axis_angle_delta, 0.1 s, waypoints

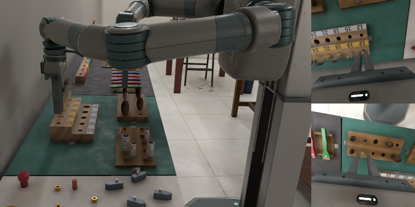R 483 -224 96, 0 0 -100, -1 100 0, 29. L 699 112 106, 0 0 -100, -1 100 0, 11. Base. Camera 489 1169 522, -10 -93 -34, -100 8 5

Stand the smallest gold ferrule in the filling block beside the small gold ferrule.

right position: -0.1 -0.2 -0.7; rotation: -0.34 0.30 -0.89 0.7
left position: 0.2 0.0 -0.5; rotation: -0.20 -0.98 -0.01 0.3; gripper: 0.0
base: 0.0 0.0 0.0
